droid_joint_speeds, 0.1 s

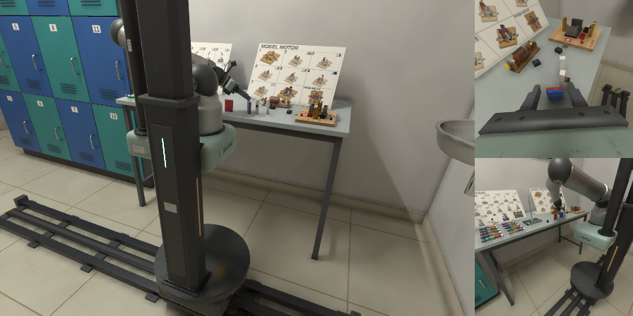R joints -85 68 -78 134 39 17 -131, 464 -10 844, 43 -69 -58, -85 -53 1, 54. Torso joints 429. Base. Camera -733 -447 1141, 83 33 -44, 38 -92 2

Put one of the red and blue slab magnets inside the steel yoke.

[0.18, 0.00, 0.24, 0.01, 0.06, -0.23, 0.03, 0.51, 0.000, 0.000, 0.000, 0.00]
